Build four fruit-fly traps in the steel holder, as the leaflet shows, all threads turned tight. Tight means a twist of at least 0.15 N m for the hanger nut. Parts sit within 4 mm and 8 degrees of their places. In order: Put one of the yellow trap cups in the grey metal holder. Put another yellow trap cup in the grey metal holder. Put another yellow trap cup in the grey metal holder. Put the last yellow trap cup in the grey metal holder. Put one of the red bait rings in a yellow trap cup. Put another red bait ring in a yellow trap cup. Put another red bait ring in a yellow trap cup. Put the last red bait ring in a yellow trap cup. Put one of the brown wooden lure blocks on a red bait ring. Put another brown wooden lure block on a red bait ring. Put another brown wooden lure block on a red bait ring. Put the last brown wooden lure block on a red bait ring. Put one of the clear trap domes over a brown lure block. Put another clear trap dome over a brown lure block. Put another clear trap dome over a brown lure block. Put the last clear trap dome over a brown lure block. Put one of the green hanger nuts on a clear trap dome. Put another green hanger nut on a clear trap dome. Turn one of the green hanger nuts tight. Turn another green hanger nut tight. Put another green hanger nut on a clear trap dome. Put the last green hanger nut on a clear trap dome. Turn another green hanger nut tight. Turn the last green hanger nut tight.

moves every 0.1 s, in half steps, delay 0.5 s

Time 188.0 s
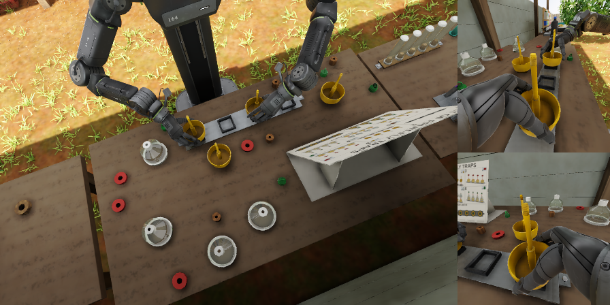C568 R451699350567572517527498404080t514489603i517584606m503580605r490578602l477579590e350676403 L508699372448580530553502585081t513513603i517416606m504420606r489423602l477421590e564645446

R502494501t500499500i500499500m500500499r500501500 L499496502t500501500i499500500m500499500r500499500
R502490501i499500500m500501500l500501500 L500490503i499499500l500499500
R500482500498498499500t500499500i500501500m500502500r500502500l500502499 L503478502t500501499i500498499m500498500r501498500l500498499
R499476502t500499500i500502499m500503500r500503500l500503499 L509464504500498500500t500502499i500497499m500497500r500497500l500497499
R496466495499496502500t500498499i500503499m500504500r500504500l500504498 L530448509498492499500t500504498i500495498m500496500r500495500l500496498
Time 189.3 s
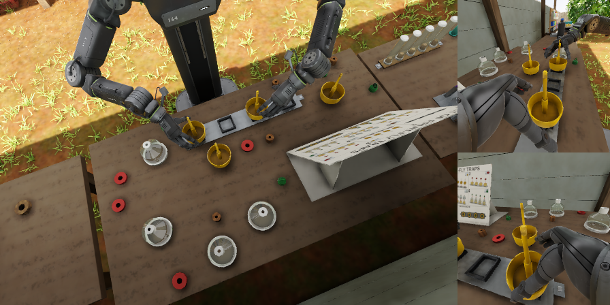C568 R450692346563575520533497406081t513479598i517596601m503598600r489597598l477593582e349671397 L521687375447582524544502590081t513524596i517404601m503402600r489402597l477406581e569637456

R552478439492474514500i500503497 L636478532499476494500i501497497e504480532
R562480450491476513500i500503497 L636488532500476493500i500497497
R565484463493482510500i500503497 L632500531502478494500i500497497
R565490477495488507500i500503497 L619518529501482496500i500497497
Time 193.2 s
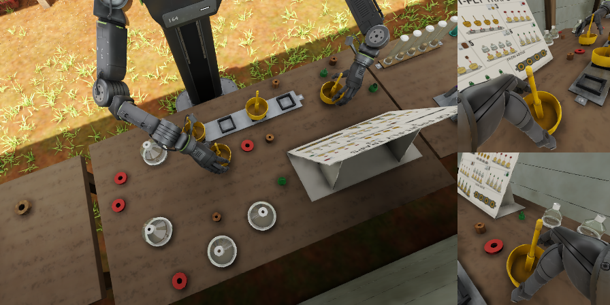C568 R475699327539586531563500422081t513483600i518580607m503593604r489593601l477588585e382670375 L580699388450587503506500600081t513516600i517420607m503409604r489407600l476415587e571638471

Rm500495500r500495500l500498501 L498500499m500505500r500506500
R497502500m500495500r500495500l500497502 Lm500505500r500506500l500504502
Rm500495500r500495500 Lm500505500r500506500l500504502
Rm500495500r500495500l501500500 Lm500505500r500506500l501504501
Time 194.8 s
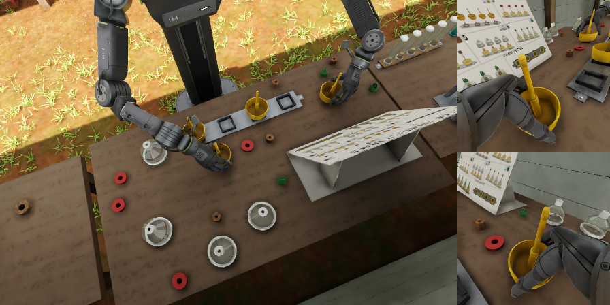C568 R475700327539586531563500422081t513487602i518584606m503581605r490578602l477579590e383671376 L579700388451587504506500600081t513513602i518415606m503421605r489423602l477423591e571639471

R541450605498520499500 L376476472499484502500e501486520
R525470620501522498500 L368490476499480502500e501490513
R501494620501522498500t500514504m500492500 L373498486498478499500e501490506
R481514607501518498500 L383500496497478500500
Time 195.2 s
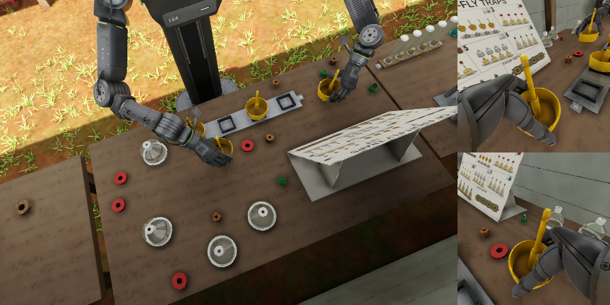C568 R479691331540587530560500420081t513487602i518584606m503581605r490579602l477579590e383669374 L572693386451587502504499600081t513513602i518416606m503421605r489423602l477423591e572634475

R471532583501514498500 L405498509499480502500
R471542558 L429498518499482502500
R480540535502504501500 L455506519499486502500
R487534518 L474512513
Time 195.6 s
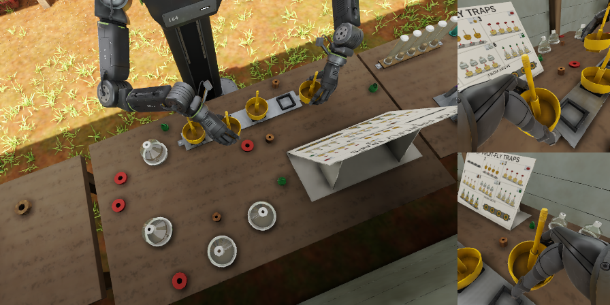C568 R484684349543587524549500413081t514486602i518584606m503580605r490578602l477579590e384673377 L552691381451587497493499600081t513513602i518416606m503421605r489423602l477423591e572632477

R494522508 L487512508
R496510502500500500500
L496502502
hold
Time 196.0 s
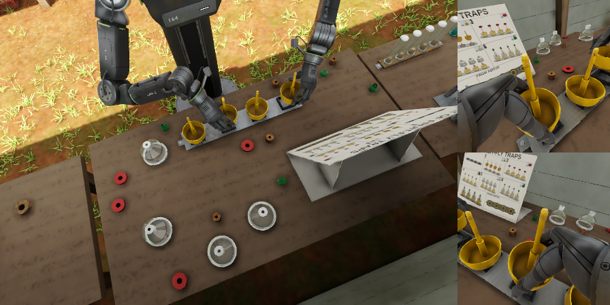C568 R480690361546586522544499410081t514486602i517583606m502579606r490578602l477579590e379679384 L538691383452587491482500598081t513513602i518416606m503421605r489423602l477423591e572631480

hold
Lt500487503i499507501m501508500
hold
hold
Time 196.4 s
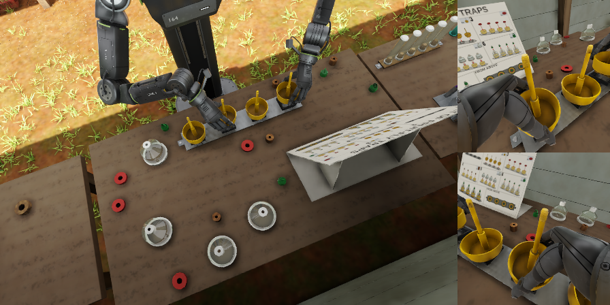C568 R480693361545586522543500410081t514486602i517583606m502579606r490578602l477579590e378680385 L537693384451587490481500598081t513513602i518416606m503421605r489423602l477423591e572631480

R499500502 L497500500499498502500
R500504500500500497500t499514504i500492502m501493500 L500504500499498504500
R500506497501500496500 L501510498500496507500
R500508497 L502512497500498507500
R500510497 L500512497
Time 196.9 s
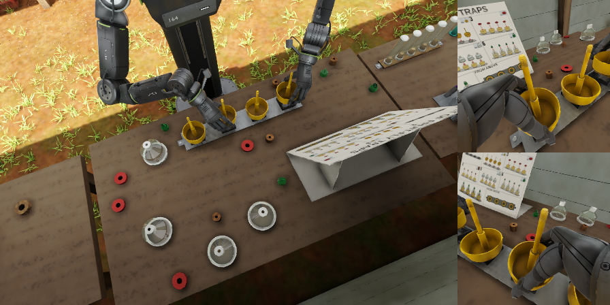C568 R480693361545586522544500410081t514486602i517583606m502579606r490578602l477579590e378680385 L537693384451587490481500598080t513512602i517418606m503421605r489423602l477423591e572631480

R500512500501500498500 L500512500
R499514502 L499512502
R499514502 L499514502
R497514500 L499514502
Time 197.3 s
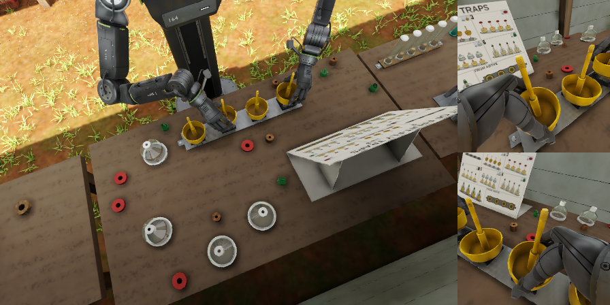C568 R480694361546586522544499410081t513485602i518583606m503579606r490578602l477579590e378680386 L537694384449585489479500598080t513512602i517418606m504421605r489423602l477423591e572632480

R497514500 L497514500
R497514500 L497512500
R497512500 L497514500
R497508500
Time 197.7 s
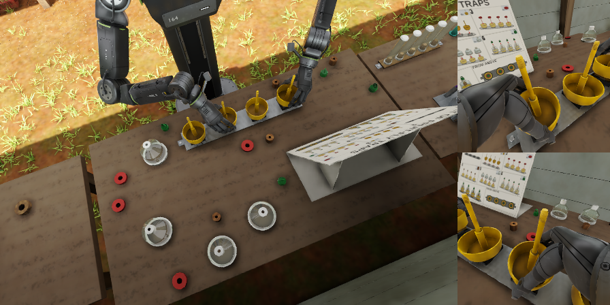C568 R481696361547585522544500410081t513485602i518583606m503579606r490578602l477579590e378681387 L537696383448584489479500598080t513512602i517418606m504421605r489423602l477423591e572633479

R498504499
L493510500
hold
R498500499 L498498499500500500500
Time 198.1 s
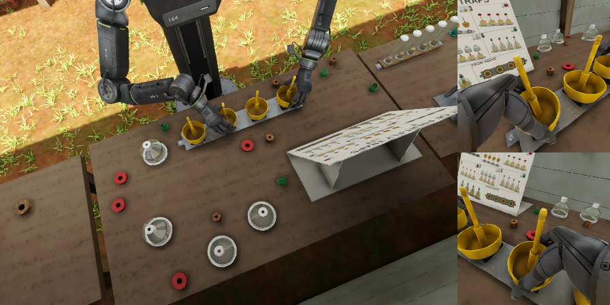C568 R480699361547585522544500410081t513485602i518583606m503579606r490578602l477579590e377681388 L538698383448585489479500598080t514512602i517417606m504421605r489423602l477423591e572633478

hold
hold
Lt498488503m500509500
hold
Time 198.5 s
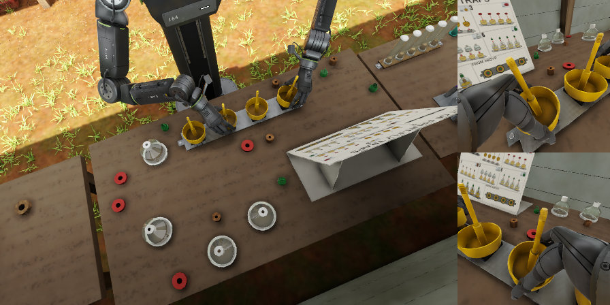C568 R480699361547585522544500410081t514485602i518583606m503579606r490578602l477579590e377681388 L538699384448585489479500598080t514512602i517417606m504421605r489423602l477423591e572633478

hold
L496502499
L493506500
L491510499501500498500
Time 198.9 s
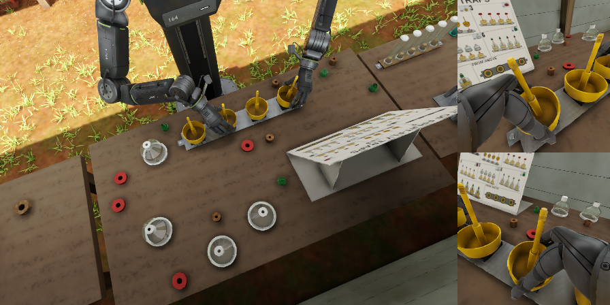C568 R480699361547585523544500410081t514485602i518583606m503579606r490578602l477579590e377681388 L538698383448584489479500598081t514513602i517418606m504421606r489423602l477423591e572633479

L488512499
Li501504502
hold
L491510499
hold
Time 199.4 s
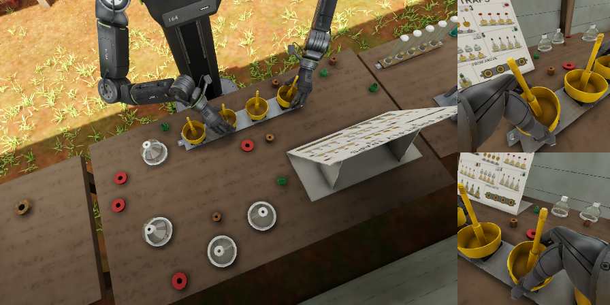C568 R480699361547585523544500410081t514485602i518583606m503579606r490578602l477579590e377681388 L538698383448585488479500598081t513514602i517418606m504422606r489423602l477423591e572633478

Li500507502m499507500
hold
L491506499
L491502499
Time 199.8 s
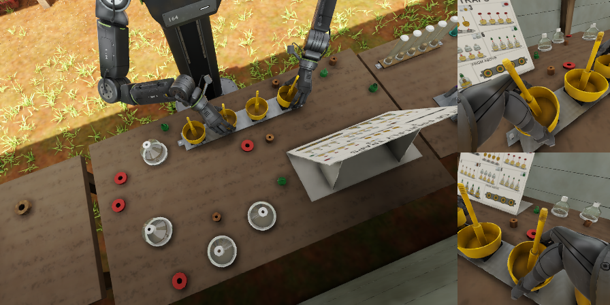C568 R480699361547585522544500410081t514485602i518583606m503579606r490578602l477579590e377681388 L538699383448585489479500598081t512514602i517416606m504422606r489423602l477423591e572633478

L492496501t501486504i500509502
L493490500
hold
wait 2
Lt502485504i499506501m501505500
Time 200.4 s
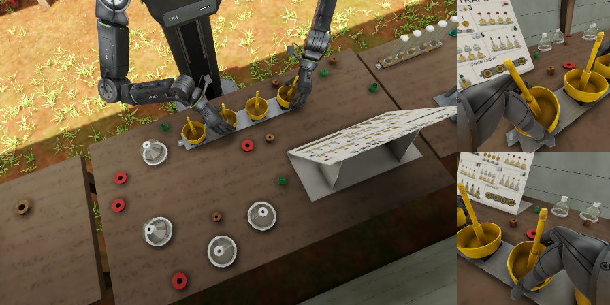C568 R480699361547585523544500410081t514485602i518583606m503579606r490578602l477579590e377681388 L537699383448585489479499598081t512514602i518416606m502422606r489423602l477423591e572634478

hold
hold
hold
L498504499504500498500
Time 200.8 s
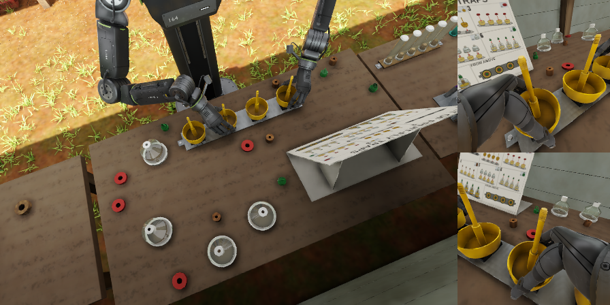C568 R480699361547585523544500410081t514485602i518582606m503579606r490578602l477579590e377681388 L537698383448585489479500598081t512515601i518417606m502423606r489423602l477423591e572633478

L498508499505500496500
L498510499506500495500
hold
hold
Li499508502
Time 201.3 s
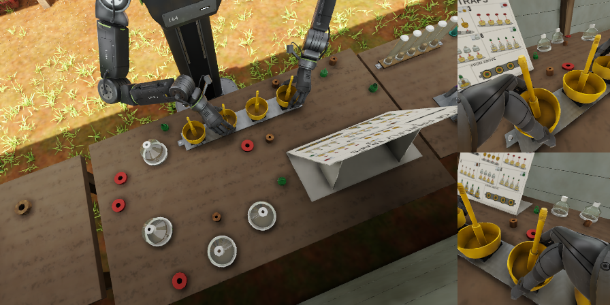C568 R480699361547585523544500410081t514485602i518583606m503579606r490578602l477579590e377681388 L537698383449585489479499598081t513515602i518416606m503423606r489423602l477423591e572633478

hold
hold
hold
R499498502t499514504i499494501m500495500 L497498500t501487504i499506502
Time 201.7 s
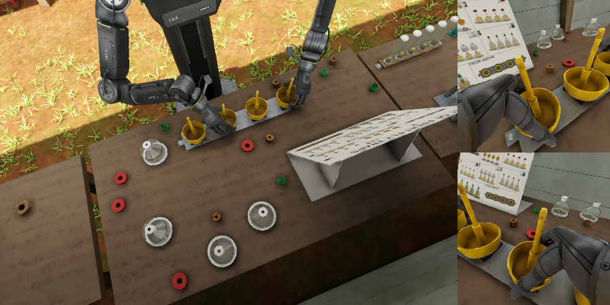C568 R480699361547585523544500410081t514485602i518583606m503579606r490578602l477579590e377681388 L537700383450586492479497598081t513515602i518416606m503423606r489423602l477423591e572634477

Rt500506502i499497501m500498500 L497496500t500495502i500503501m500503500l500499500
R499494502t500499500i500501500m501500500 L497492500t500499500i501500500m500499500
R497488500t500498499m500501500r500501500l500501500 L497488500t500500499i500499500r500499500
R496476502t500498499i501501500m500502500r500502500l500502499 L497480500500502500500t500500499i500498499m500498500r500498500l500498499
R494464501t500498498i500502499m500503500r500504500l500503499 L500472500t500501499i499497499m500497500r500497500l500498499
R488442496t500496497i500504498m500504500r500505500l500503498 L509462491500506500500t500504498i500496498m500496500r500495500l500496498
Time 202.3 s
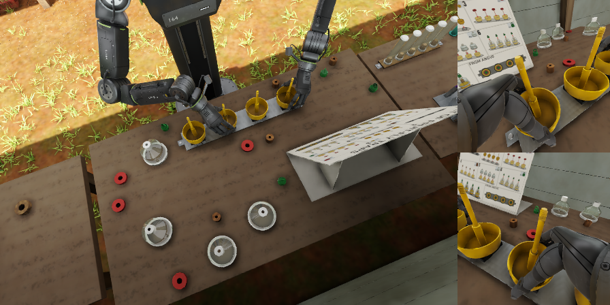C568 R480699361547585523544500410081t514485602i517583606m503579606r490578602l477579590e377681388 L537699383450587492479497598081t513516601i517416606m503422606r489423602l477422591e572634477

R477422491t499499498i500507497m500510498r500510500l500507497 L518458481500512500500t500502499i500494497m500490499r500490500l500493497
R459404481499498502500t500502501i500508497m500511498r500513498l499509495e470438449 L530466467501522498500t500499501i500495498m501488498r500488498l500491495
R444400473498494503500t500504503i500508497l500509495e446408440 L537476455501530498500t500496502i500495498m501490497r500489498
R424410459498494503500t499504502i500506497m500504499r500505498e422396450 L529486442500534497500l500496497
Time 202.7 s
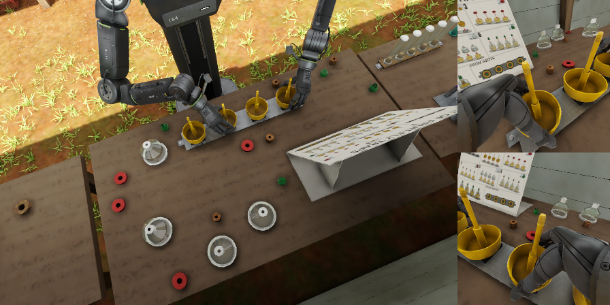C568 R480695361547585522544500410081t514482600i518584606m503582606r489581602l477580590e378681387 L537696383450586492480497598081t513517600i517414605m503420606r489421602l477420590e572633478

R408428450498494503500t500503501l500502498e411406477 L513492433498538499500m500498499
R395456441498494503500t499502500i500504498l499503498 L492496428497540498500
R388480436498494503500t501501500 L477496425497542498500l499496498
R386500432500494503500i500504498e415456534 L461498424497540498500
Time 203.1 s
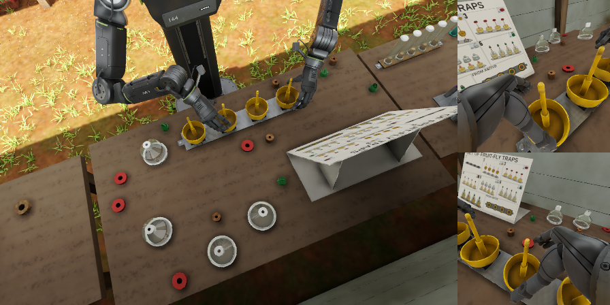C568 R473680357546586522545499411081t514483601i518588604m503593604r489593601l477588585e373672380 L543691377450587500492496600081t513516600i517408603m503407604r489407600l477413586e572632473

R389512432499494502500i500504498 L450498426497538498500
R398516436499496502500t499500500i500504498l500499500 L438500435498530499500l500498499
R411516442 L436500445498524499500e466506420
R426516453 L440500460498518499500
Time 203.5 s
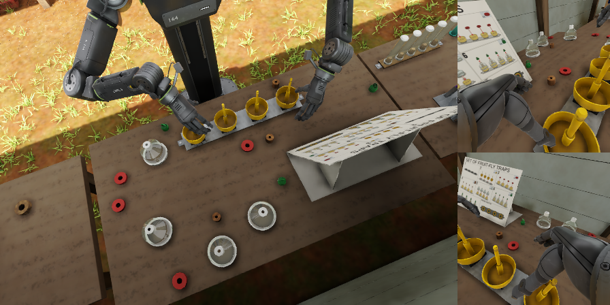C568 R458673349544587523548499412081t513486601i518589604m503594604r489594600l476592583e358658379 L543691367452587509513497599081t513515601i518407602m503406603r489406600l477412586e570636458

R440512460499500502500 L449500469498514499500l500499499
R456510472 L461500480498510499500
R471506479 L473500486
Ll499497498
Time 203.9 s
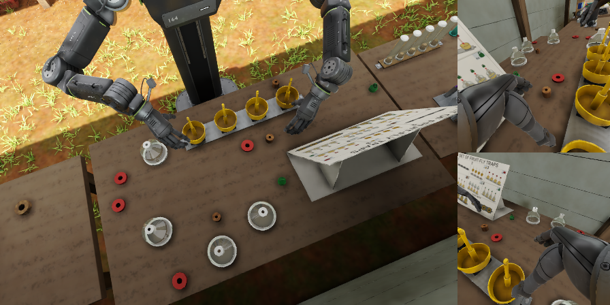C568 R441675338542588524550499413081t513486601i517589604m503594604r489594600l476591583e346652385 L533691355455587517532498595081t513515601i518407602m503406603r489406600l476409583e564639442

L494498498
hold
Ll500500499
Ll500501501
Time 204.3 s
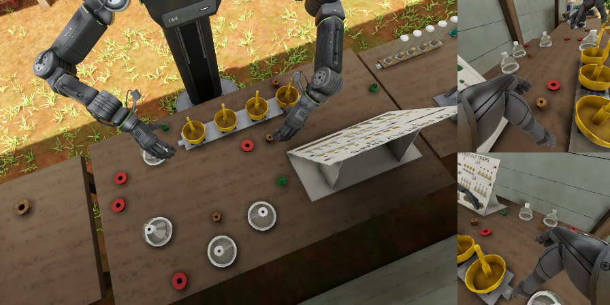C568 R432677332542588523550499414081t513486601i517590604m503594604r489594600l476591583e343649387 L526691351457588520539498592081t513515601i518407602m503406603r489406600l477410584e560639436

hold
hold
L500500503
R500498503 L502500504
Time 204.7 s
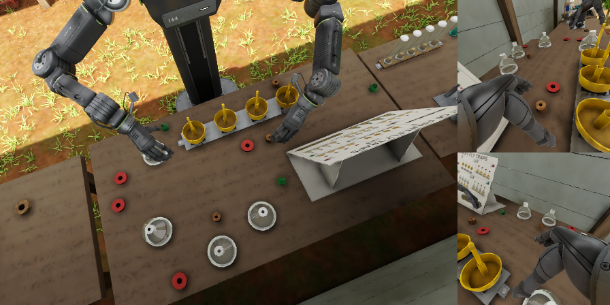C568 R432678331541588523550499413081t513486601i517590604m503594604r489594600l476591583e342649387 L525691350457588520539498592081t513515601i518407602m503406603r489406600l476408583e560639435

L504500505
hold
hold
R500498503
Ri500503498
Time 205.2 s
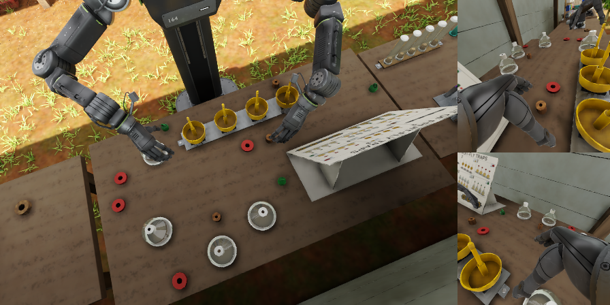C568 R432678331541588523550499413081t513486601i517590604m503594604r489594600l476591583e342649387 L525691350457588520539498592081t513515601i518407602m503406603r489406600l476408583e560640435

hold
Lt500499500m500501500l500499499
Lt500499501i499501501m500513501r500507501l501501501
Lt500497501i497502501m500539492r500529499l502518507
Lt500496502i496504502m501551472r502557477l504546500
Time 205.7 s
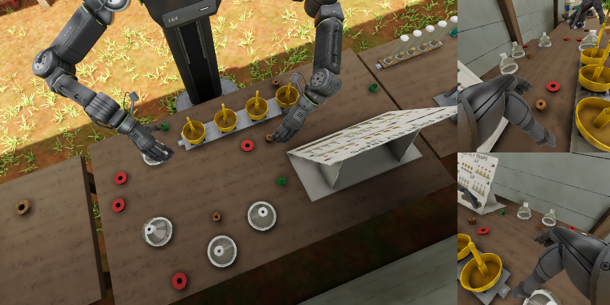C568 R432678331541588523550499413081t513486601i517590604m503594604r489594600l476591583e343649387 L526691350457588520539498592081t513515601i518407602m503406603r489406600l476408583e560640436

Lm502541461r502550460l505556478
Li498502501m502519469r503528458l504538462
Ll502514469
Lm500501495
Lr500500498l500500495
Rm500499500l500500501 Lr500500499l500500497
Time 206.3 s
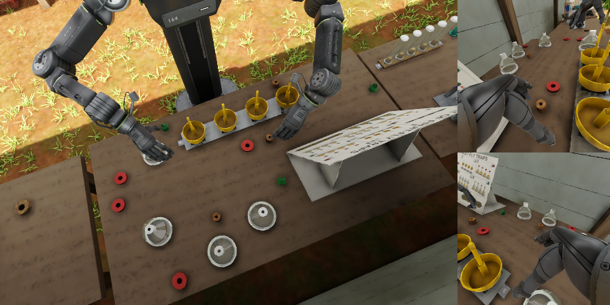C568 R432678331541588523550499413081t513486601i517590604m503594604r489594600l476591583e343649387 L526691350457588520539498592065t513512603i514410604m504458579r490460581l480454584e560640436

Rt500500501i499502499m500485500r500493502l500499501 Lm500500499l501500497
Rt500502501i497501499m501459490r500466499l501482507
Rt500503502i496499500m502449471r501444477l505455500
Rm502462463r502450461l506445477
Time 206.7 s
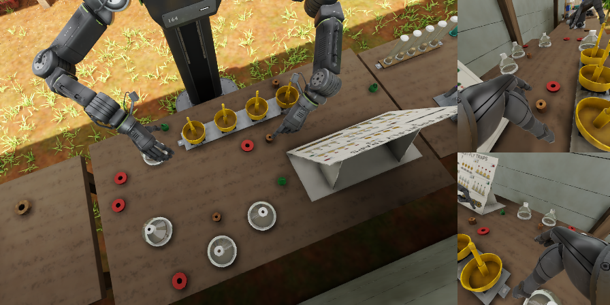C568 R432678331541588523550499413081t513486601i517590604m503594604r489594600l476591583e343649387 L526691350457588520539498592061t513510603i513411604m505463563r492466556l482467553e560640436

Rt500502501m502482473r501474459l504462463
Rm501495488r501494478l501486469
Rm500498494r500500491
Rm500500495r500501497l501500497
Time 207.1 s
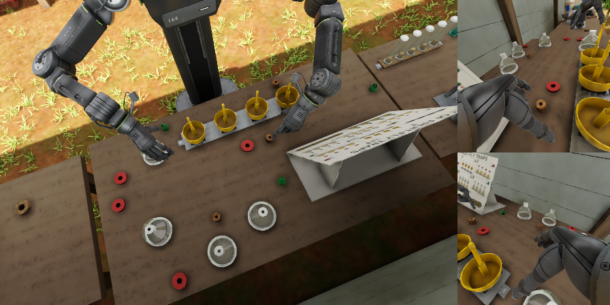C568 R432678331541588523550499413077t513487602i515589604m503565600r489572602l477581588e343649387 L526691350457588520539498592061t513510603i513411604m505463562r492466556l482468550e560640436

Rt500501500i500499500r500500497l501500497 Lt500498501i500503501
R495498497500498500500t499505501i499495501 L494500501t500492502i500509502
R486498488499496502500i499495500 L490500498500498497500t500490502i500509502
R470498474498492503500t500508501i500497500 L480502493500496497500t500499500i500504500
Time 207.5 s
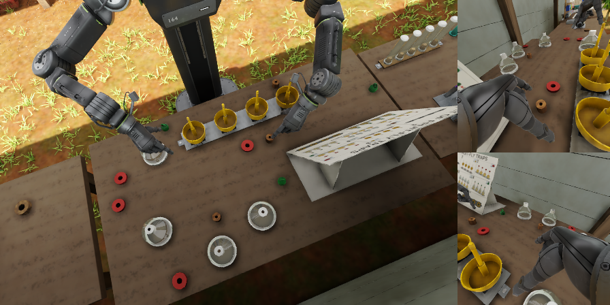C568 R432678331541588523550499413060t513489603i513587604m505537566r491534558l481533553e343649387 L526691350457588520539498592061t513510603i513411604m505463562r492466556l482468550e560640436

R449502462498488503500i500501499 L469504488498492496500t500499500i500502500
R425510450498488503500 L457506485496490495500
R406520446498488503500i500503498 L445508481495488494500
R393528447497488505500i500503498 L436510477496486492500t500498500
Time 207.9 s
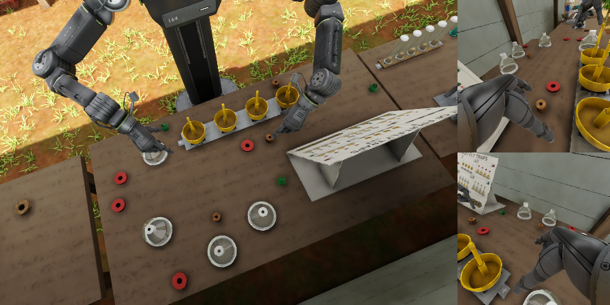C568 R431677331541588524551499414054t513492604i513581606m505537562r491534556l482533551e343649387 L525691350457588520539498592054t513507604i513417605m505463562r492466556l482468550e560640435

R386532450497490505500t500501500i500505499 L432510475496486492500e481484467
R386536454498490503500t500506501i500502500m500500499r500500499l500500499 L432508475496486492500t500501500i500501500
R387540460498492503500t499500500i500505498m500499500r500501500l500499500 L437506475497486493500t500495501i500508501m500500499r500500499
R394544467498494503500t500499500i500501499 L444502478496488495500t500498500i499500500m500501500r499500500
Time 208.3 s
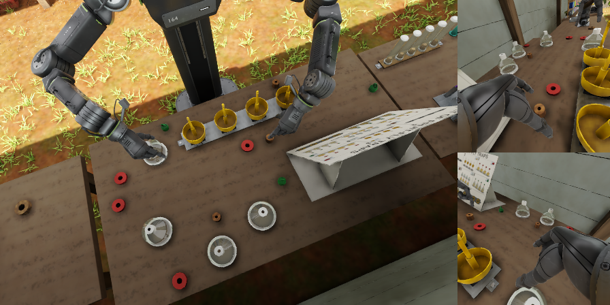C568 R422679324538589525556500417046t513499605i513577607m505537562r491533555l482533550e342648387 L520692348458589517534498594050t513504605i513420606m505463562r492466556l482468550e559639434

R405542472i500500499m500500501r500500501 L452500481498490496500t500496500i500503500
R421542481t500504500i500497501m500501500r501500500 L460502487498492496500t500493500i500507500m500500498r500500498l500499498
R439540486499498502500t500511501i500491502m500500498r500500498l501501498 L470508491t500487501i501514500m500500497l500500498
R459536493t500501500i500498500m500500499r500500499l500501500 L482512495498496499500t500503499i500494499m500500501r500500501l500500501
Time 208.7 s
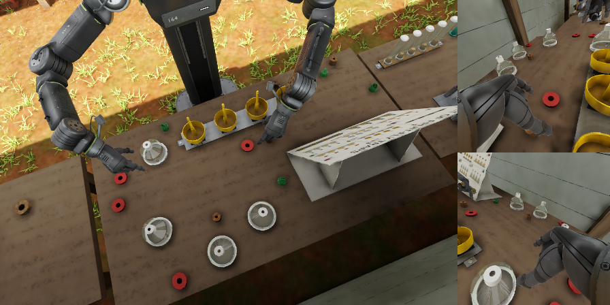C568 R403684315535590527561500421044t513502605i513580607m505537562r491533555l482533550e341648389 L509694343461591512527499596048t513503605i513421606m505463562r492466555l482468550e556636428

R475530497t500504500i500494500m500500499r500500499l500501499 L491512499498498499500m500500502r500500502
R490518500t500508500i500491500m500500497r500500498l500500498 L497510500
R496510502t500494499i500505499m500500501r500500501l500500501
Rl500500501 Li500499500
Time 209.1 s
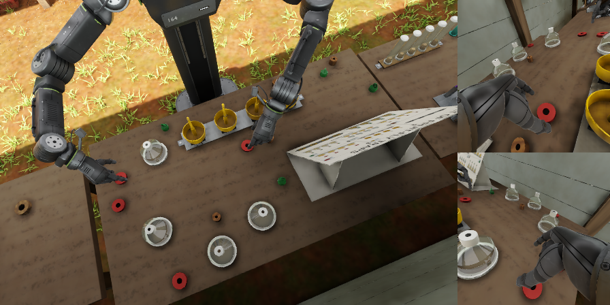C568 R386693310534590527563500422041t513504605i513578607m505537562r492534555l482532550e342650388 L500695339463593508521499598034t513494606i513431606m505463560r492466554l482467548e553635424

R500500503
Ri500503499
hold
hold
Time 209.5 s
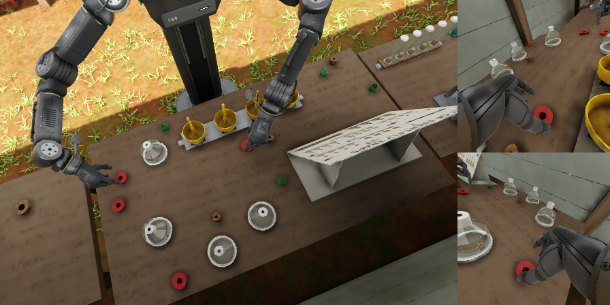C568 R382697309533590527563500423032t513509605i513570607m505537560r492534553l482533548e343651388 L499697339464593508520500598046t513500604i513420605m505464562r492466556l482467550e552635423

hold
R500510503t500505500i500496500 L500512503t500496500i500504500
R499524504t500506500i500494500 L500524503t500494500i500506500
R499538504t500506500i500494500 L500540503e490516493
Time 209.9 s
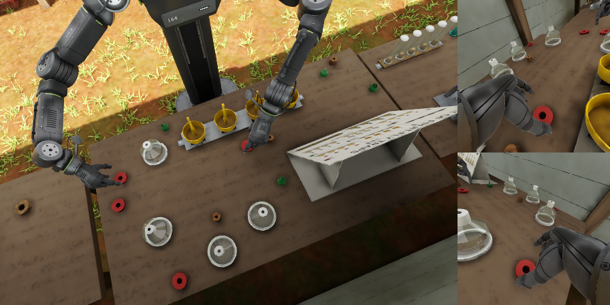C568 R382697309533590527563500422047t513499604i513579605m505537562r492534555l482533550e343652388 L499697339464593508520500598047t513501604i513420605m505464562r492466556l482467550e552635423

R499544504499502502500t500506500i500494500 L502544501499498502500t500495500i500506500e489520492
R500542503t500505500i500494500 L502542501t500495500i500506500e489524495
R500534503t500505500i500494500 L502536504i500506500
R500522503t500504500i500495500 L502524504t500496500i500505500
R500512503t500504500i500495500 L500514503t500496500i500505500
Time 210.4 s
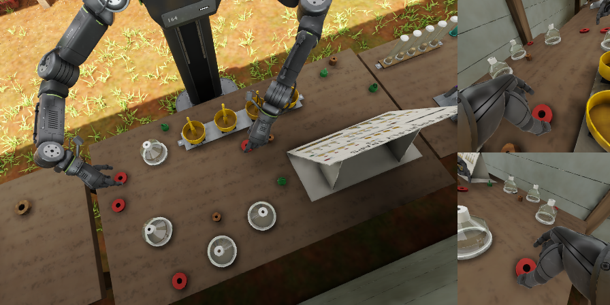C568 R382701309533590527563500423039t513504604i513574605m505537562r492534555l482533550e344653388 L499701339464593508520500598039t513496604i513425605m505464562r492466556l482467550e551637423

R500506503t500504500i500495500 Lt500496500i500505500
Rt500501500i500499500 Lt500496500i500505500
Rt500505500i500495500m500500499r500500499l501500499 Lt499500500i499500500
Rt500507500i501493499m500500497r500500497l501500498 Lt500496500i500504500m500500499r500500499l500500499
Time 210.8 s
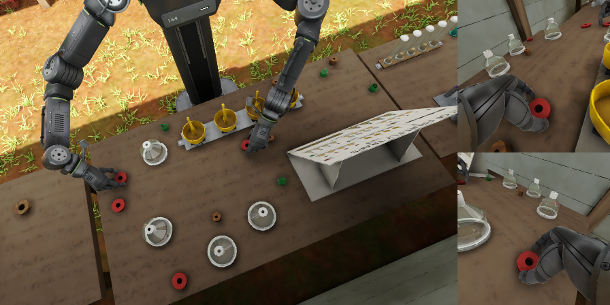C568 R382707309533591526563500422030t513510604i513567605m505537562r492534555l482533550e346656388 L499707339463593507519500598031t513491604i513432605m505464562r492466556l482467550e550641422

Rt500508499i501491499 Lt500492499i501507499m500500497r500500497l501500498
Rt500508499m500500497l500500498
Rm500500497r500500498l500500498 Lt500491499i501508499m500500497l501500498
Rr500500498 Lm500500497r500500498l500500498
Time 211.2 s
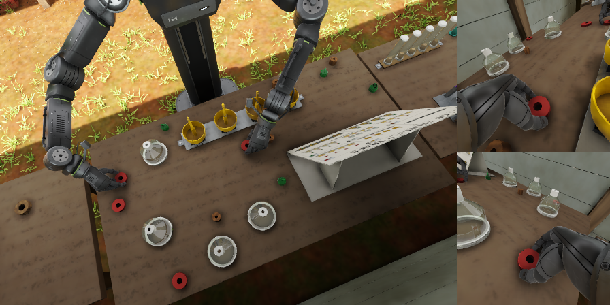C568 R382708309533591526563500422028t513511604i513566605m505537562r492534555l482533550e346656388 L499708339463593507519500598027t513489604i513435605m505464562r492466556l482467550e550641422

R503490502m500500497r500500498l500500498 L500494503r500500498l500500498
R505474503 L502484504m500500497r500500498l500500498
R518452505500498500500m500500498r500501498l500501498 L501468506
R539428510500496500500 L500452510500498500500m500500498r500499498l500499498
R568416518500494500500e485468497 L499436516500496500500
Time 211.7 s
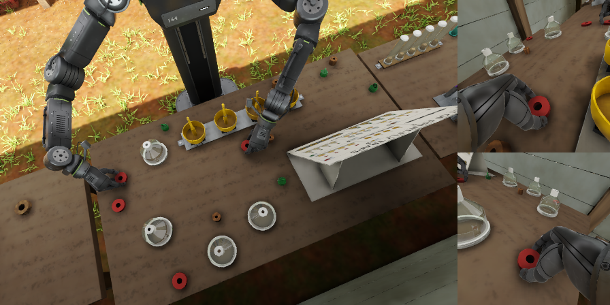C568 R382708309533591526563500422026t513512604i513564605m505537557r492534551l482533547e346656388 L499708339463593507519500598025t513488604i513436605m505463558r492466553l483467548e550641422

R594414527500494500500 L496422527500492500500
R608418537500494500500m500501499r500501499 L497414539500488500500
R616424550501494498500 L499412553500482500500m500499499r500499499l500499499e537432538
R618428558501492498500 L504412564500480500500
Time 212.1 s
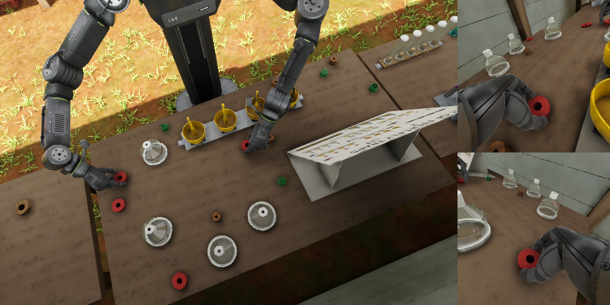C568 R384704309533591526563500422026t513512604i513565605m505537555r492534550l482534545e344654388 L499705339463593507519500598025t513488604i513436605m505463556r492466551l482467546e551639423

R618432565 L508414569500478500500
R617434570500492497500 L513418572500478500500
R618436573 L517420573502478501500
R614440578500492500500 L522426574502478501500
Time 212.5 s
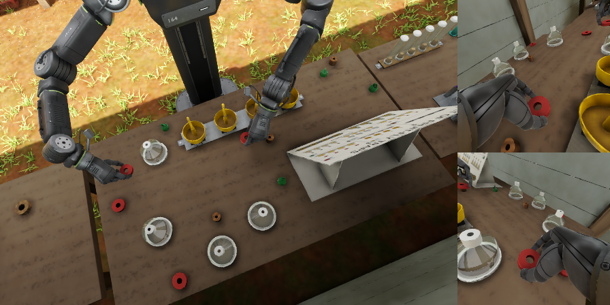C568 R401688315531591528566501425027t513512604i513565605m505537554r492535548l482534544e342649388 L499691344463593504512500599025t513488604i513436605m505463555r492465549l482466544e556629427

R612442581500494500500 L524432570502478501500
R605448584501494498500 L526446567500480500500
R595456584501494498500e537506472 L530460562500482500500
R581466579 L528474554500486500500
